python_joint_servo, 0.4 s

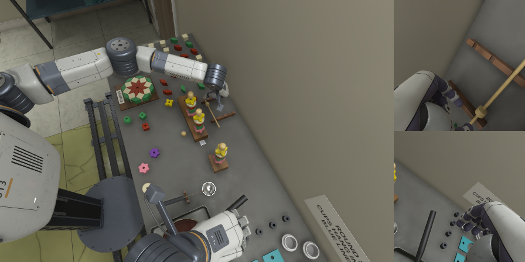R joints 100 52 -81 107 -104 78 -135, 575 -199 278, 0 0 -100, 98 20 0, 70, tips 15 5 124, 21 89 126, 4 90 126, -12 90 121, -28 92 108. L joints 82 28 -86 53 60 -84 24, 684 314 63, -43 35 -83, -90 -14 40, 16, tips 15 -25 124, 15 -69 125, 6 -44 74, -10 -40 66, -21 -39 59. Torso joints 666. Camera 536 -194 773, 7 44 -89, 98 -18 -1
right.servo_j([1.751, 0.915, -1.413, 1.870, -1.823, 1.355, -2.364])
right.gripper.move(0.070)
right.move_thumb(0.015, 0.005, 0.124)
right.move_index(0.021, 0.089, 0.126)
right.move_middle(0.004, 0.090, 0.126)
right.move_ring(-0.012, 0.090, 0.121)
right.move_little(-0.028, 0.092, 0.108)
left.servo_j([1.425, 0.484, -1.508, 0.932, 1.039, -1.471, 0.427])
left.gripper.move(0.016)
left.move_thumb(0.015, -0.025, 0.124)
left.move_index(0.015, -0.069, 0.125)
left.move_middle(0.006, -0.044, 0.074)
left.move_ring(-0.010, -0.040, 0.066)
left.move_little(-0.021, -0.039, 0.059)
torso.move(0.666)

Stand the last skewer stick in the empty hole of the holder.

right.move_thumb(0.015, 0.005, 0.125)
left.servo_j([1.412, 0.443, -1.521, 0.865, 1.021, -1.473, 0.438])
